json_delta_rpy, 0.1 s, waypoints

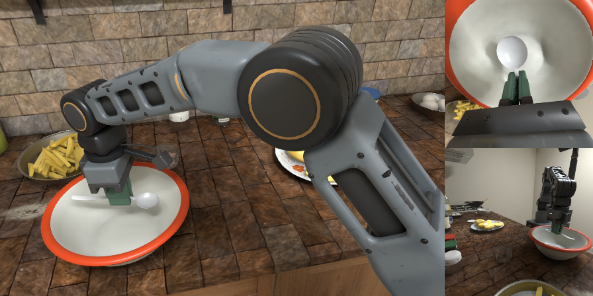R 422 385 107, -1 -4 -100, -98 22 0, 5. Camera -62 287 526, 81 -16 -57, -21 -98 -1

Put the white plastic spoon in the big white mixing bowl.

{"arm": {"position": {"x": -1.0, "y": -0.7, "z": -18.2}, "grip": 0.00}}
